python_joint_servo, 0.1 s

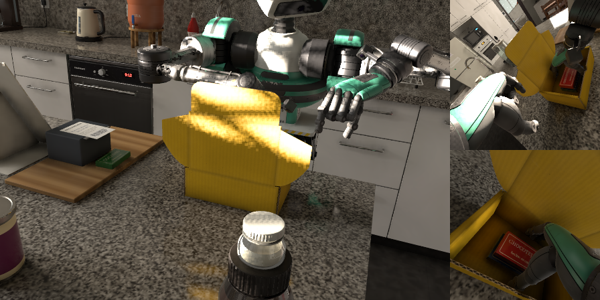R joints 94 20 -89 99 50 -83 80, 533 38 34, 0 0 -100, 100 2 0, 96, tips 15 -10 123, 21 108 123, 4 105 125, -13 108 121, -28 113 96. L joints 109 78 -85 110 108 -53 -13, 518 235 189, 19 -18 -97, -70 67 -26, 43, tips 15 -7 124, 15 -86 126, 6 -44 74, -10 -40 66, -21 -39 60. Torso joints 230. Base. Camera 1342 289 474, -86 -31 -40, -36 93 5
right.servo_j([1.643, 0.354, -1.547, 1.725, 0.871, -1.448, 1.393])
right.gripper.move(0.096)
right.move_thumb(0.015, -0.010, 0.123)
right.move_index(0.021, 0.108, 0.123)
right.move_middle(0.004, 0.105, 0.125)
right.move_ring(-0.013, 0.108, 0.121)
right.move_little(-0.028, 0.113, 0.096)
left.servo_j([1.910, 1.359, -1.487, 1.924, 1.890, -0.924, -0.223])
left.gripper.move(0.043)
left.move_thumb(0.015, -0.007, 0.124)
left.move_index(0.015, -0.086, 0.126)
left.move_middle(0.006, -0.044, 0.074)
left.move_ring(-0.010, -0.040, 0.066)
left.move_little(-0.021, -0.039, 0.060)
torso.move(0.230)
base.move(0.000, 0.000, 0.000)

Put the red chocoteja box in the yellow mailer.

right.servo_j([1.650, 0.356, -1.540, 1.730, 0.876, -1.454, 1.389])
right.move_thumb(0.015, -0.019, 0.121)
right.move_index(0.021, 0.108, 0.124)
right.move_middle(0.004, 0.114, 0.123)
right.move_ring(-0.013, 0.109, 0.121)
right.move_little(-0.029, 0.113, 0.095)
left.servo_j([1.911, 1.360, -1.486, 1.925, 1.890, -0.924, -0.223])
left.gripper.move(0.044)
left.move_thumb(0.015, -0.006, 0.124)
